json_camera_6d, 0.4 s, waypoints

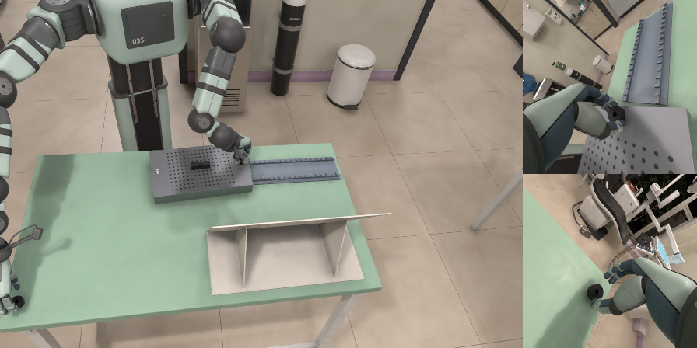R -585 291 994, -10 64 76, 14 77 -62, 41, tips 13 13 105, 20 66 106, 5 66 105, -8 34 55. L -64 -48 1322, -9 64 77, -50 64 -58, 22, tips 13 -21 104, 20 -56 105, 5 -56 105, -8 -36 47. Base. Camera 1048, 11 -64 -77
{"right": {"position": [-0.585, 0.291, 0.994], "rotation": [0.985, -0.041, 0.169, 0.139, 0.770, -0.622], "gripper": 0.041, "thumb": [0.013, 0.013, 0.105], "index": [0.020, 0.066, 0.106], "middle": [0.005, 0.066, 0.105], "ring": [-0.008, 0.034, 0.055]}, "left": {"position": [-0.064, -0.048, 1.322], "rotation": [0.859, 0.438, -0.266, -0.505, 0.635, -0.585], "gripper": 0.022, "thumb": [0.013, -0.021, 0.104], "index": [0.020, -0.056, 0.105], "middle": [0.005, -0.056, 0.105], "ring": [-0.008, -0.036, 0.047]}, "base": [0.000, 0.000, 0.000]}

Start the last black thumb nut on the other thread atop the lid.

{"right": {"position": [-0.590, 0.306, 1.013], "rotation": [0.985, -0.040, 0.169, 0.139, 0.770, -0.623], "gripper": 0.041, "thumb": [0.013, 0.013, 0.105], "index": [0.020, 0.065, 0.106], "middle": [0.005, 0.066, 0.105], "ring": [-0.008, 0.034, 0.055]}, "left": {"position": [-0.064, -0.048, 1.322], "rotation": [0.859, 0.438, -0.266, -0.505, 0.635, -0.585], "gripper": 0.008, "thumb": [0.014, -0.039, 0.099], "index": [0.019, -0.047, 0.103], "middle": [0.005, -0.049, 0.103], "ring": [-0.008, -0.035, 0.047]}, "base": [0.000, 0.000, 0.000]}
